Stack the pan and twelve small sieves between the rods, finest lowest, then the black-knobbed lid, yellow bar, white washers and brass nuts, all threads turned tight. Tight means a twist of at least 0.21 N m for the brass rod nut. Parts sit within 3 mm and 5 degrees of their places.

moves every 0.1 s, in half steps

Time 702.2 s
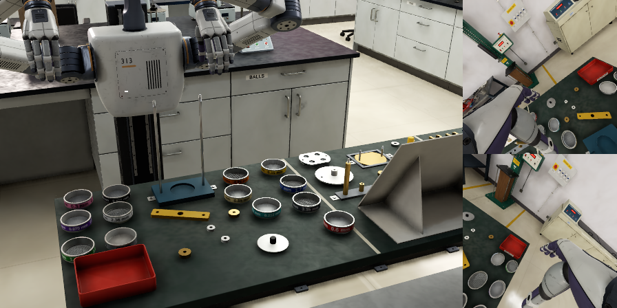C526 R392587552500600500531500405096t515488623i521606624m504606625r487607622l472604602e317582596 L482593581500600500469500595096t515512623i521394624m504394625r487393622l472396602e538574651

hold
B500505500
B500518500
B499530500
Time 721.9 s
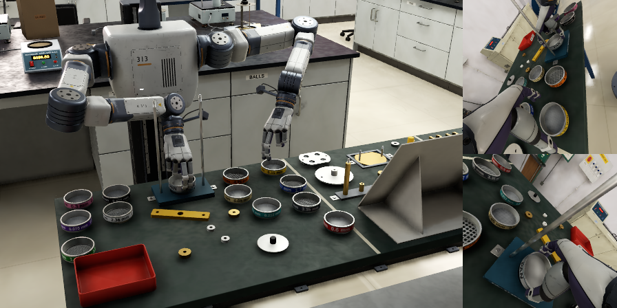C526 R459688598492600497534500406073t515504625i523592626m506593625r490542556l478541551e388622576 L531680633507600495553500585096t515509624i523398625m506398625r490460566l479461560e564608729

R501512498e504504502
R500512500e502506501
R500512500e502506501
R500506500
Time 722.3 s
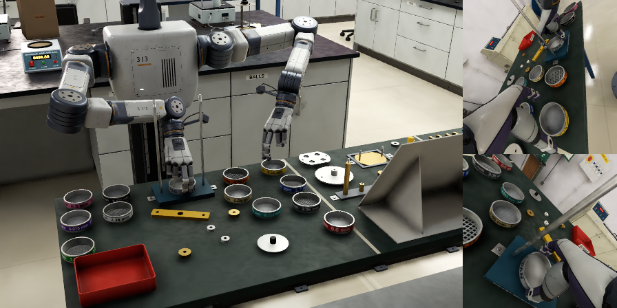C526 R460690597492600497534500406073t515504625i523592626m506593625r490542556l478541551e388623576 L532680633507600495553500585096t515509624i523398625m506398625r490460566l479461560e564608729

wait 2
Rt500510500i500495500m500495500
Rt499500500i500499500m500499500
Rt500498500i500502500m500502500
Rt500496500i500504500m500504500
Rt500491500i500506501m500509500r500499502l500499501
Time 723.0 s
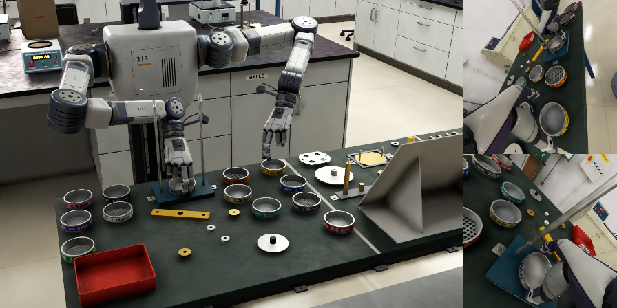C526 R459690597492600497534500406079t515501625i524595626m506595625r490542556l478541551e388623576 L531680633507600495553500585096t515509624i523398625m506398625r490460566l479461560e564608729

Rt500491499i500507500r501497503l501497503
Rt500494499r500499506l501498505
Rr500500504
Rr500500503
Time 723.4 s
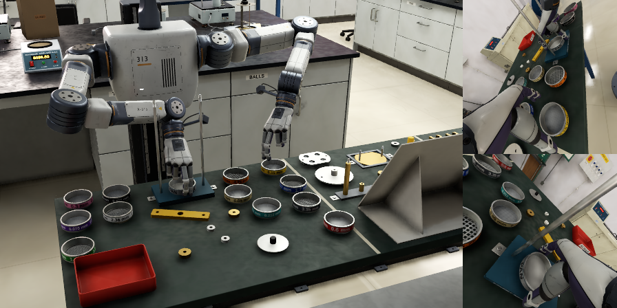C526 R459690597492600497534500406095t515492624i524602626m506602625r490540561l479539556e388623576 L531680633507600495553500585096t515509624i523398625m506398625r490460566l479461560e564608729

Rr500500502l500500502
R500486500r500500502
R500462500r500500502l500500502
R500426500r500500502
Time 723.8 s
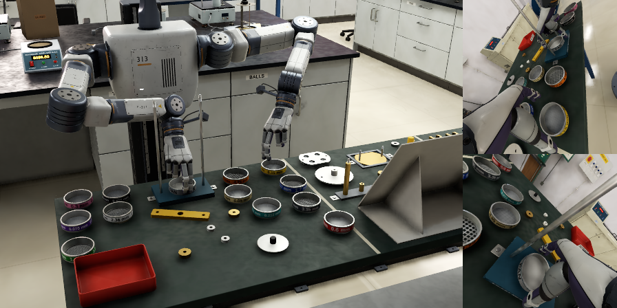C526 R460687598492600497534500406095t515492624i524602626m506602625r490540564l478539558e388622576 L531680633507600495553500585096t515509624i523398625m506398625r490460566l479461560e564608729

R500394500r500500502l501500502e495436497 Le500498500
R500372500e495418502
R500360500e490392506
R500354500e488376516
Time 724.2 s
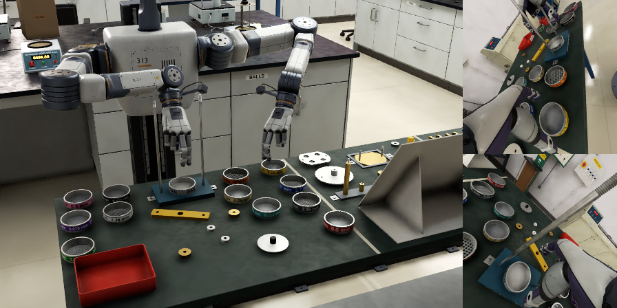C526 R459662597492600497534500406095t515492624i524602626m506603625r490540566l479539560e386605576 L532680633507600495553500585096t515509624i523398625m506398625r490460566l479461560e564609730

R500352500e482366527
R495362497e473392532
R486372493e460404536
R467398482e439428533
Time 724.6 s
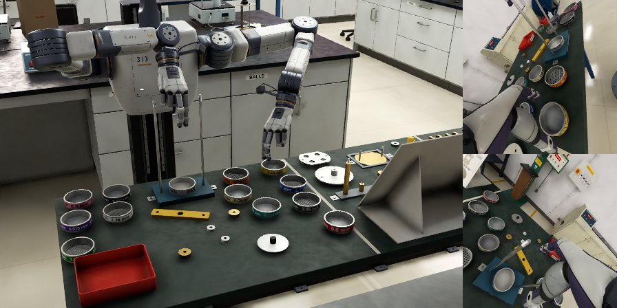C526 R458632597492600497533500406095t515492624i524602626m506603625r490540566l479539560e380581582 L532680633507600495553500585096t515509624i523398625m506398625r490460566l479461560e564608729

R444432468
R417472455500502500500
R397508443
R385538435
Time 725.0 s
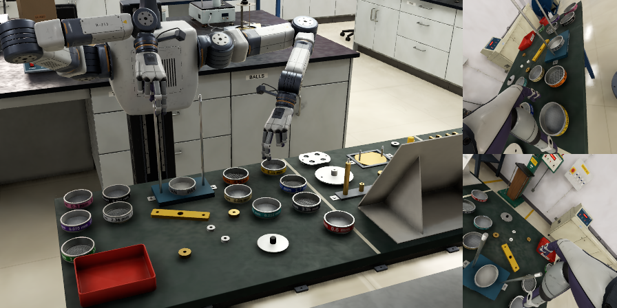C526 R442625588492600497533500406095t515492624i524602626m506603625r490540566l479539560e359580585 L532680633507600495553500585096t515509624i523398625m506398625r490460566l479461560e564608729

R382554436e361566530
R384562437
R389566439 L500500500
R390574437499502502500
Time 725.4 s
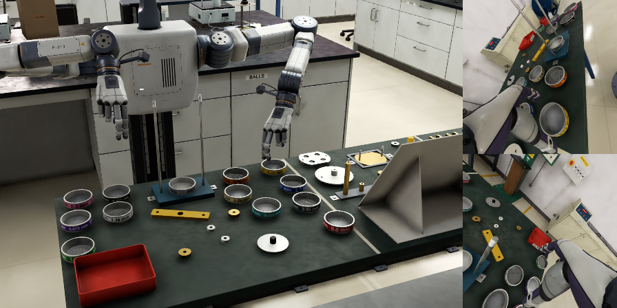C526 R418637575492600497533500406095t515492624i524602626m506603625r490540566l479539560e330596593 L531680633507600495553500585096t515509624i523398625m506398625r490460566l479461560e564608729

R396578436
R402586436
R411596441500502500500
R427608449
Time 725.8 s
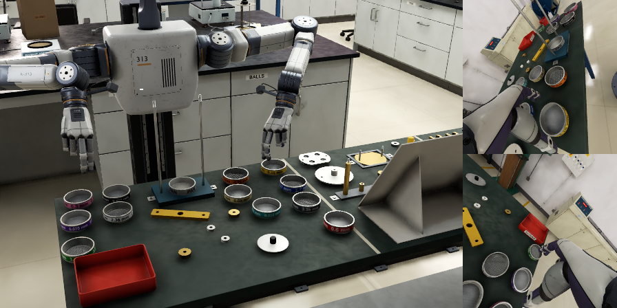C526 R397655562492600498532501405095t515492624i524602626m506603625r490540566l479539560e312609608 L531680633507600495553500585096t515509624i523398625m506398625r490460566l479461560e564608729

R449616459
R468606473
R486582488
R497552496
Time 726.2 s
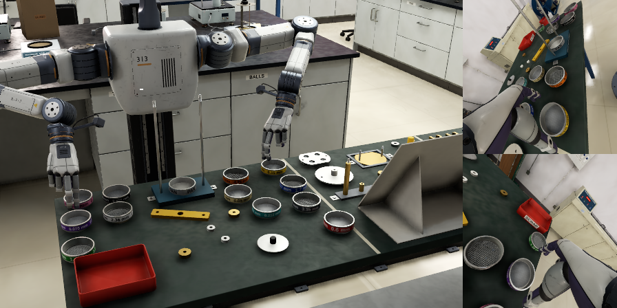C526 R389677556492600498531501405095t515492624i524602626m506603625r490540566l479539560e309615613 L531680632507600495553500585096t515509624i523398625m506398625r490460566l479461560e564608729

R503524499
hold
hold
hold
hold
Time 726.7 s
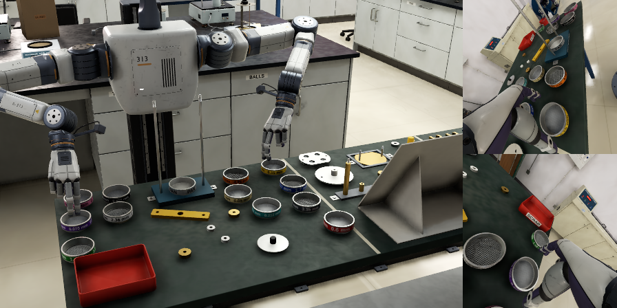C526 R389680556492600498531500405095t515492624i524602626m506603625r490540566l479539560e309616612 L531680632507600495553500585096t515509624i523398625m506398625r490460566l479461560e564608729

R500514500
R502532501
R502550501
R500556500t500507500i500497500m500494500
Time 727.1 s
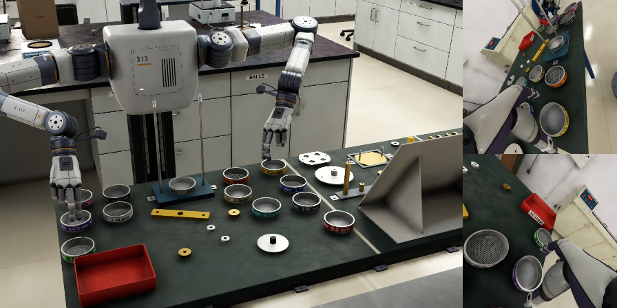C526 R390685556492600498531500405095t515492624i524602626m506603625r490540566l479539560e310618611 L531680633507600495553500585096t515509624i523398625m506398625r490460566l479461560e564608729

R498548499t500512500i500490500m500488500e507506490
R500532500t500507500i500490499m500489500
R501514498t500505500i500493499m500495500
Rt500505500i500502500
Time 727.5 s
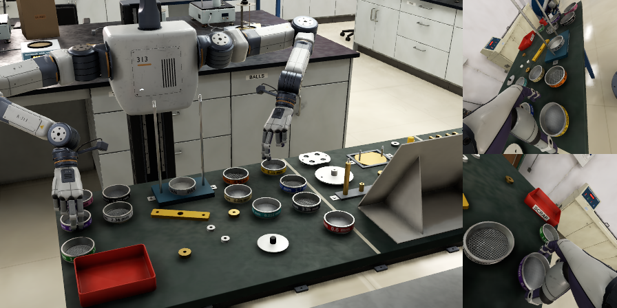C526 R390693555492600497531500405077t515500624i524592625m506592625r490540566l479539560e311619609 L531680632507600495553500585096t515509624i523398625m506398625r490460566l479461560e564608729

R499502502t500515501i500499501m500496500r500500498l500500498
Rt501522500i499494501m500492500r500500497l500500497
Rt501522499i499491501m500489499l501500497
Rt501521499i499490501m500487499r500500497l501501497
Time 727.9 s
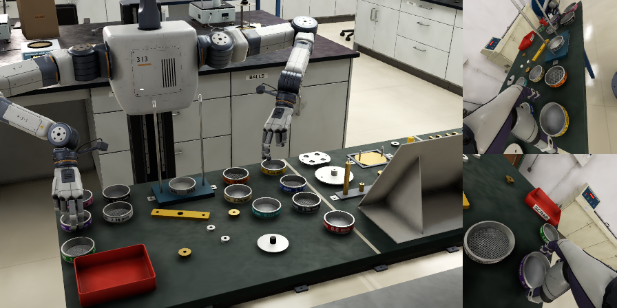C526 R390693556492600498531500405074t515505625i524593626m506593625r490540563l479539557e311619609 L531680633507600495553500585096t515509624i523398625m506398625r490460566l479461560e564608729

R499498497t501522499i499489501m500486499r500500497
R499478497m500487499l500500498
R503450499i500490501r500500497l500500498
R512416503l500500498
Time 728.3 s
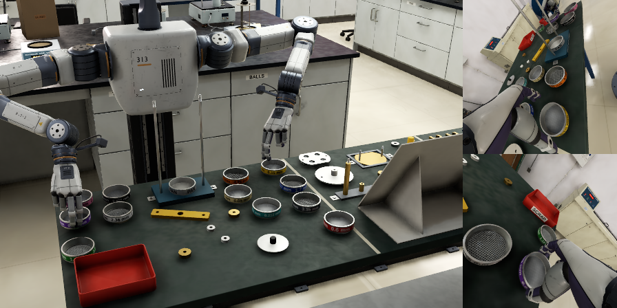C526 R390688555492600498531500405073t515504625i524593626m506593625r490540560l479540554e311618610 L531680632507600495553500585096t515509624i523398625m506398625r490460566l479461560e564608729

R525390508
R540378509r500501498l500501498
R555378511e532462462
R565380514e542454451
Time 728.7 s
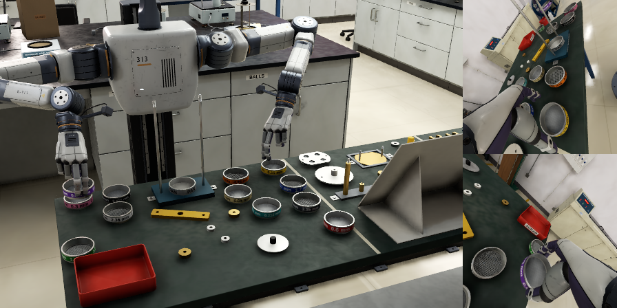C526 R397664557492600497531500405072t515505625i524591626m505593625r490541557l479541552e313612607 L531680632507600495553500585096t515509624i523398625m506398625r490460566l479461560e564608729

R570380516i498493500m501486499r500501499l500501499e553448446
R574384518e560446445
R577384520e568440447
R580390523m501487499r499501499e577436451
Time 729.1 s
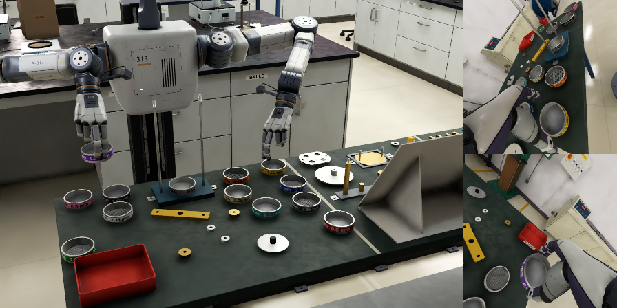C526 R412639561492600497531500405072t515504625i524591626m506593625r490542557l478541551e325601596 L531680632507600495553500585096t515509624i523398625m506398625r490460566l479461560e564608729

R583392530e581432457
R584400537500498500500t500521499i499494500e588432465
R588406548t500520499m501488499e595428473
R591420560r500501500e598430481
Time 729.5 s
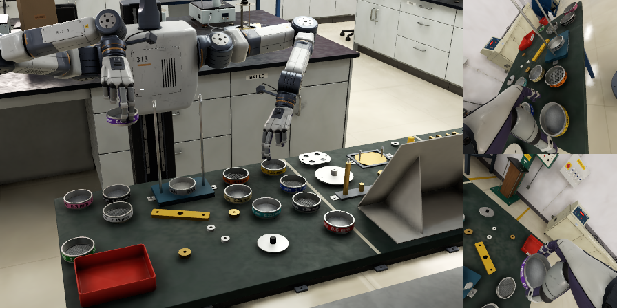C526 R430618569492600497532500405072t515504625i524591626m506593625r490542556l478542551e344586588 L531680632507600495553500585096t515509624i523398625m506398625r490460566l479461560e564608729

R594434573t500519499e603430490
R592458585500498500500t500518499i499495500m500489499
R588480594e600436509
R576510586t500517500e585442517
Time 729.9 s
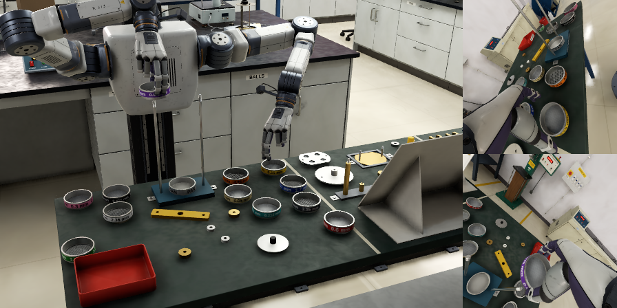C526 R449608586492600497533500406073t515505625i524591626m506593625r490543556l478542551e366572588 L532680632507600495553500585096t515509624i523398625m506398625r490460566l479461560e564608729

R560538569t499515500i499496501m501490500e572466513
R540572546t499514500m501491500e555502493
R523598525m501490500e541526480
R511620510t500519499i499493500m501487499e531544473
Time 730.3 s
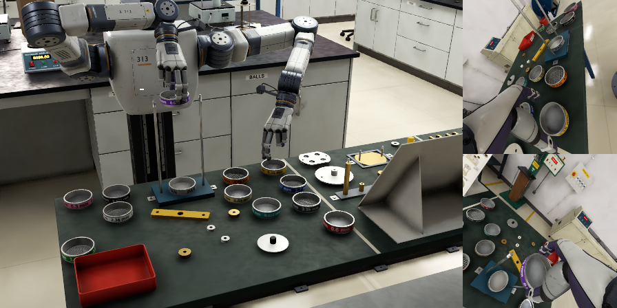C526 R459622597492600497533500406073t515505625i524592626m506594625r490543556l478542551e379570587 L532680633507600495553500585096t515509624i523398625m506398625r490460566l479461560e564608729

R504632502t501522499m501486499e526556470
R500636500i498492501e526562470
R499636502i498493501m500486499e530568470
R499628502t501520499e530566475
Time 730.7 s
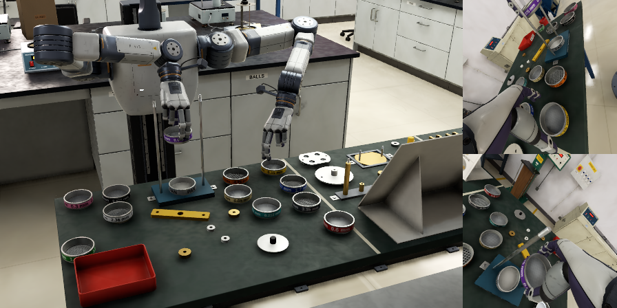C526 R459650597492600497533500406072t515505625i524591626m506593625r490543556l478542551e385583581 L531680632507600495553500585096t515509624i523398625m506398625r490460566l479461560e564608729

R500618500t501521499e530566479
R500592500e523554485
R500564500e517534493
R500532500e510516498
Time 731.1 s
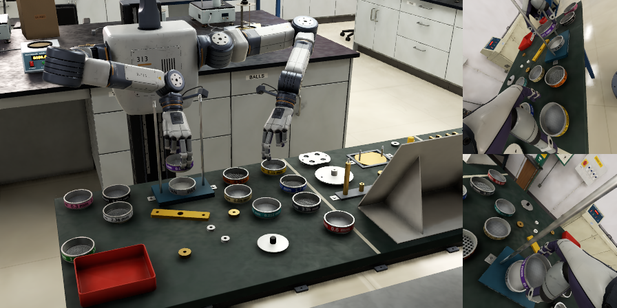C526 R459671597492600497533500406072t515505625i524591626m506593625r490543556l478542551e390594578 L531680632507600495553500585096t515509624i523398625m506398625r490460566l479461560e564608729

Re501506498
hold
R497500501
R500502500 L500502500
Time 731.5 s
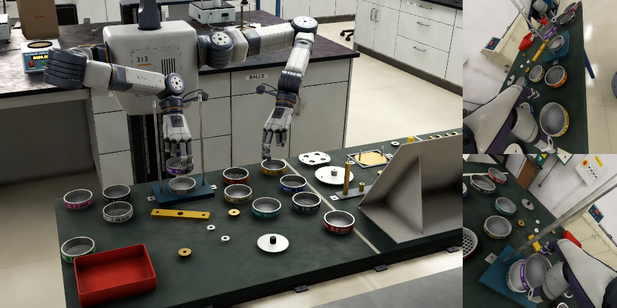C526 R459672598492600497533500406072t515505625i524591626m506593625r490543556l478542551e391595578 L531680632507600495553500585096t515509624i523398625m506398625r490460566l479461560e564608729

R502514501 L499516497
R504528502 L501532494
R504542500 L501546494
R504546500 L499552497t500494500i500505500m500506500
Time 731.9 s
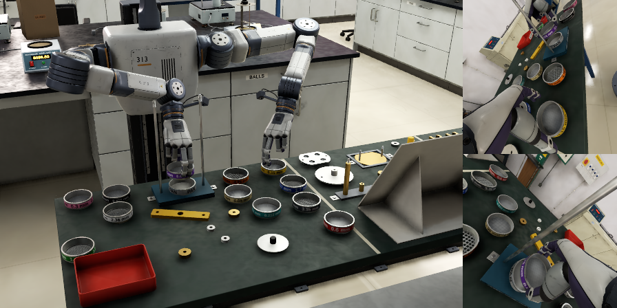C526 R460677598492600497533500406072t515505625i524591626m506593625r490543556l478542551e392599577 L532686632507600495553500585096t515509624i523398625m506398625r490460566l479461560e566610727

R502538501 L498544499t500488500i500511500m500512500
R500524500t500522498i499492500 L499532502t500489500i501511500m500511500
R500514500 L499516502t500495501i500501500m500502500l500500499
R500512500 Lt500490501i500502501m500503500r500500497l500500497
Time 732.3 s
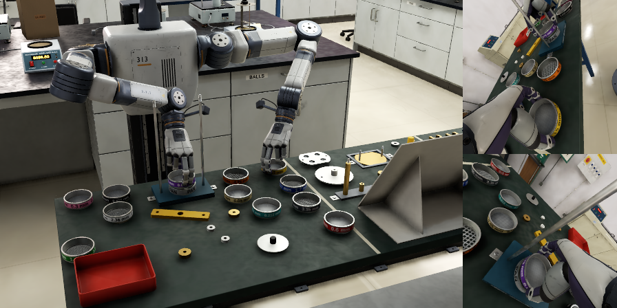C526 R460683598492600497533500406072t515505625i524591626m506593625r490543556l478542551e394603577 L531693632507600495553500585077t515499624i524407626m506407625r490460566l479461560e567612724

R500512500e504500500 Lt501481501i499506501m500507500
R503512499t500519499i499494500m501489499 Lt501481500i499508501m500509500r500500497l501499497
R503506499t500516499i499495500m501490499 Lt501481499i499511500m500511499r500500497l501499498
Rt500514500i499497500m501491500 Lm500512499l501499498
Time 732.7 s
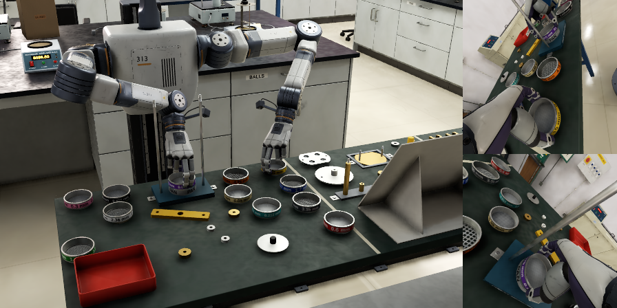C526 R460685598492600497533500406073t515505624i524591626m506593625r490543556l478542551e395603577 L531693632507600495553500585074t515496625i523408626m506407625r490460562l479460556e567611724

R500504500t501512500i499498500m501492500 Lt500481499r500500497l500500498
Rt501510500m501493500 Ll500500498
R500500500t501509500i499499500 Lm500510500r500499497l500500498
hold
Lr500499498l500499498
Rm501492500
R500500500
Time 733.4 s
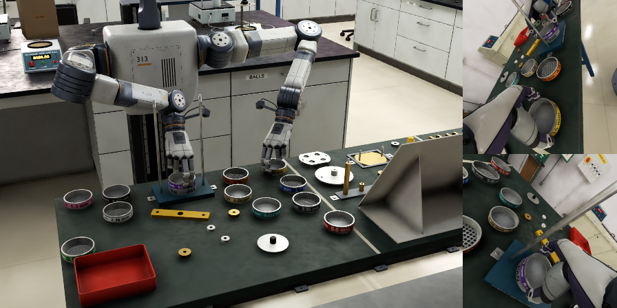C526 R460685598492600497533500406074t515504624i523592625m506593625r490543556l478542551e395603577 L531693632507600495553500585074t515497625i523408626m506408625r490459557l478458552e567611724

Lm500510499r499499499l500499499
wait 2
Rt499509500m500493500 Lr500499499
Rt500504500i500499500m500497500
Rt500499500i500501500m500501500
Rt500498500i500503500m500502500
Rt500496500i500505500m500504500
Rt500487500i500510500m500511500r500499502l500499502
Rt500489500i500506500m500508500r500498504l500499503
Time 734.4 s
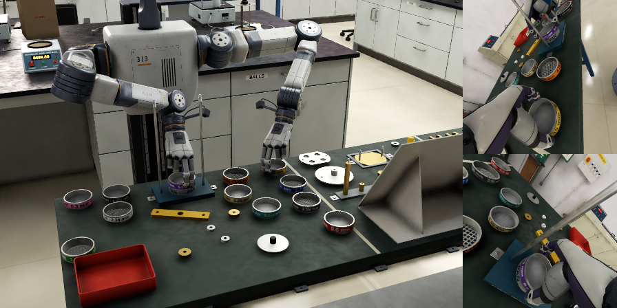C526 R460685598492600497533500406087t515498624i524600626m506599625r490543557l478541551e395603577 L531693632507600495553500585074t515497625i523408626m506408625r490457556l478458551e567611724

Rm500503500r500498507l501497504
Rt500499500i500499500l501499505
Rt500501500
Rr500500502l500500503
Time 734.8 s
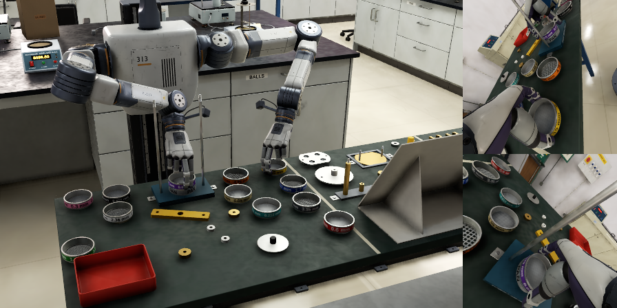C526 R460685598492600497533500406094t515491624i523598627m506603625r490541563l479539557e395603577 L531693632507600495553500585074t515497625i523408626m506408625r490457556l478458551e567611724

R500486500r500500502 L500484500
R500464500l500500502 L500462500
R500432500 L496430494
R500400500r500499501e477432511 L489400486500498500500
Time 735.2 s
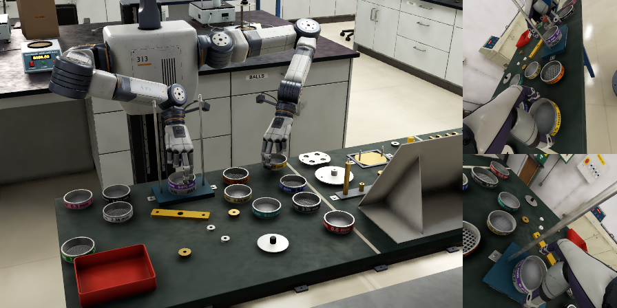C526 R460678598492600497533500406094t515491624i523598627m506603625r490541565l478539559e393599577 L531685631507600495553500585074t515497625i523408626m506408625r490457556l478458551e566610726

R500376500 L481380475
R499364502 L473374464500496500500
R498362499e462424524 L467374455500496500500
R501364498e465428525 L463378448502496501500
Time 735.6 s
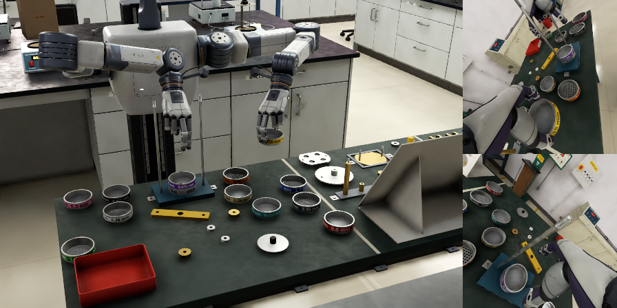C526 R460650598492600497533500406094t515491624i523598627m506603625r490540566l478539559e386583581 L526660624508600495551500586073t515497625i523409626m506408625r490457556l478458551e567612722

R501376498e472438526 L459380447502494501500
R500398500 L456384445500492500500
R489424495500494500500 L447386445500490500500e513506355
R471450486500488500500 L437390447501486498500e500484344
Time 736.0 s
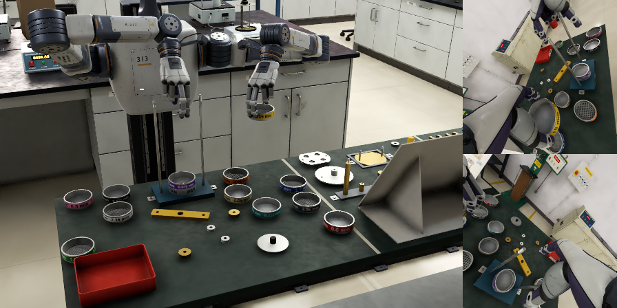C526 R460628597492600497534500406094t515491624i523598627m506603625r490540566l478539559e380573586 L516634613507600496546501589073t515497625i523409626m506408625r490457556l478458551e572616696

R443472472500478500500 L424396450501478498500e482462342
R412490457502466501500 L411404454500470500500
R390506448502458501500 L399416462500462500500
R381516446500456500500e323580529 L390430466500456500500
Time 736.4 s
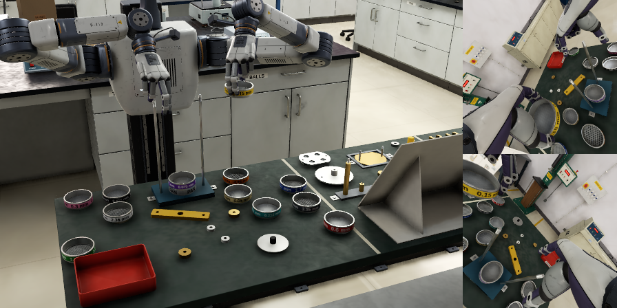C526 R444624589492600496554501416094t515491624i523598627m506603625r490540566l478539559e354581586 L499614604508600498527500596073t515497625i523409626m506408625r490457556l478458551e565606664

R379530452498456499500e326588555 L383446474500452500500e414392380
R380540459498456499500e338594577 L380462481500448500500e403362417
R378554472500458500500e355594596 L382484487498448499500e396352449
R381564484500464500500e375584610 L393508488498452499500e393376463
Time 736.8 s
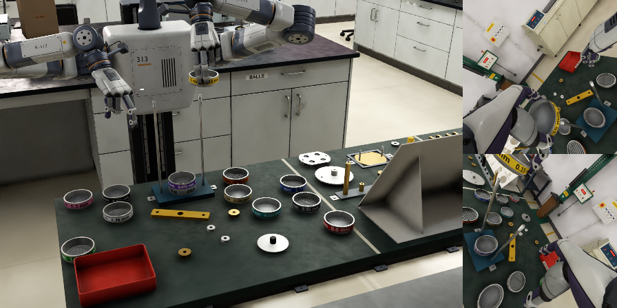C526 R418633581495600493578500437094t515491624i523598627m506603625r490540566l478539559e320599601 L474606599509600501490500600073t515497625i523409626m506408625r490457556l478458551e546579645

R387578498500470500500 L414542489500460500500e407430459
R395588509500474500500 L438574490499470502500e429476454
R406598514499476502500 L463604493499482502500e454496466
R414604516499480502500 L486624497499492502500e476516471
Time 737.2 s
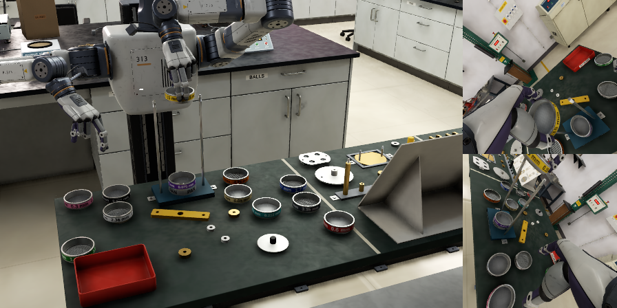C526 R396651581496600492589500454094t515491624i523598627m506603625r490540566l478539559e301613627 L460621597509600503468500595073t515497625i523409626m506408625r490457556l478458551e530570636

R429610517500484500500 L497634501e493544465
R446614511500488500500 L499638502e494562457
R466600506499492502500 L500634500e489564459
R483574503 L500626500e487562463
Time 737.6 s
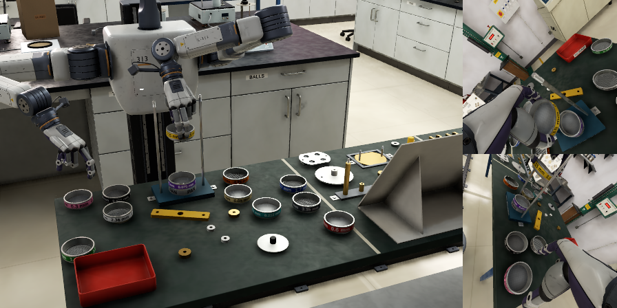C526 R384673584497600492593500462094t515491624i523598627m506603625r490540566l478539559e296616642 L459649597508600503467500594073t515497625i523409626m506408625r490457556l478458551e528581628

R495544502 L501606503500500500500e489556468
R499518502 L501576503e489544477
L500542500
L500516500
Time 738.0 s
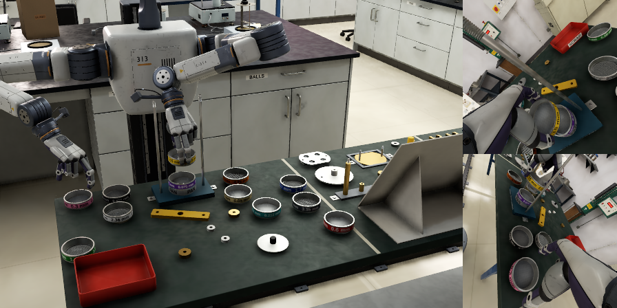C526 R384679584497600492593500463094t515491624i523598627m506603625r490540566l478539559e296616642 L459666597508600503467500594073t515497625i523409626m506408625r490457556l478458551e525590623

L500502500
hold
hold
L499508497
L497522496
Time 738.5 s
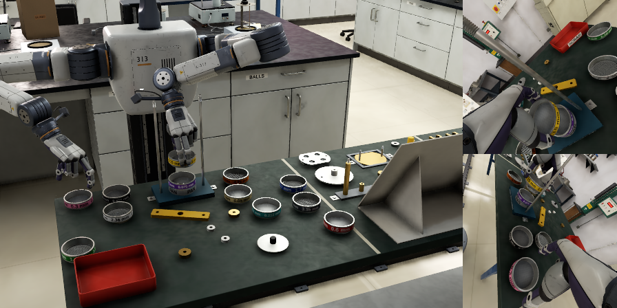C526 R384679584497600492593500463094t515491624i523598627m506603625r490540566l478539559e296616642 L459667597508600503467500594073t515497625i523409626m506408625r490457556l478458551e525591623

L495538496
L495546496
L496540498t499480499m501510499
L500528500
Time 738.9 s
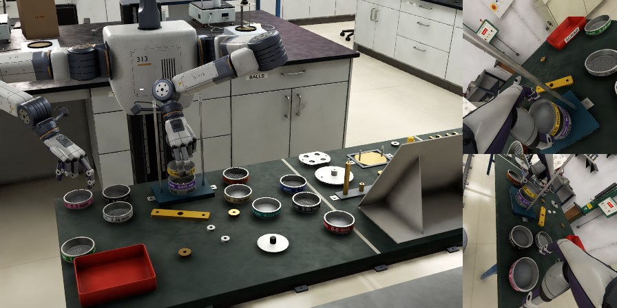C526 R384679584497600492593500463094t515491624i523598627m506603625r490540566l478539559e296616642 L458676596508600503467500594073t515497625i523409626m506408625r490457556l478458551e523597620

L500518500e497506496
L500514500e495502497
L500512500
L500512500
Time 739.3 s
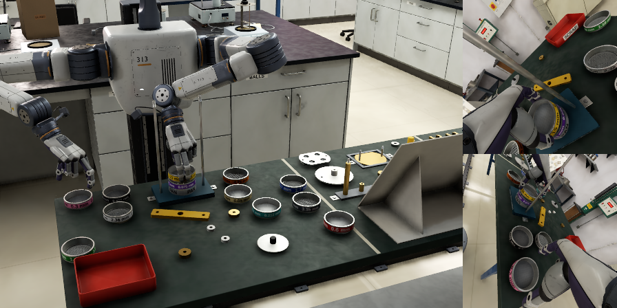C526 R384679584497600492593500463094t515491624i523598627m506603625r490540566l478539559e296616642 L458679596508600503467500594073t514497625i524409626m506408625r490457556l478458551e523598620

L500508500
Lt502480500
hold
hold
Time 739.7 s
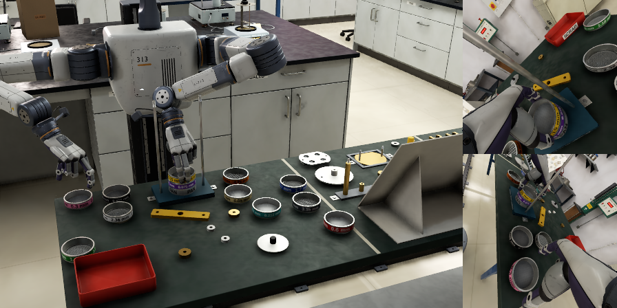C526 R384679584497600492593500463094t515491624i523598627m506603625r490540566l478539559e296616642 L458680596508600503467500594073t514497625i524409626m506408625r490457556l478458551e522599619

Lt501486500i499506500m500507499
Lt500496500i500502500m500502500
Lt499501500i500499500m500499500
Lt499503500i500497500m500497500
Lt500505500i500494500m500495500r500500501
